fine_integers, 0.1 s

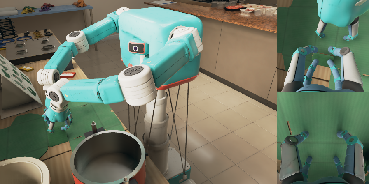R 526 7 15, 1 1 -100, 71 70 1, 95, tips 0 -54 123, 55 0 123, 0 54 123, -54 0 123. L 550 113 62, 21 -41 -89, -66 -73 18, 40, tips 0 27 123, 26 0 123, 0 -26 123, -27 0 123. Base. Camera 563 896 607, -39 -77 -50, -88 47 -4
52639,689,1493,12096,28935,174,9475,0,-5419,12304,5460,0,12324,0,5395,12318,-5406,0,12327,54961,11270,6223,26048,-9470,4906,3977,0,2707,12328,2612,0,12261,0,-2610,12331,-2727,0,12337,0,0,0

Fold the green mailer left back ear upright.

52337,808,-327,12218,28928,75,9432,0,-5410,12308,5593,0,12491,0,5359,12321,-4363,0,12506,55052,9827,4095,26029,-9463,4889,3987,0,2719,12330,2641,0,12269,0,-2636,12378,-2527,0,12337,-2,0,0
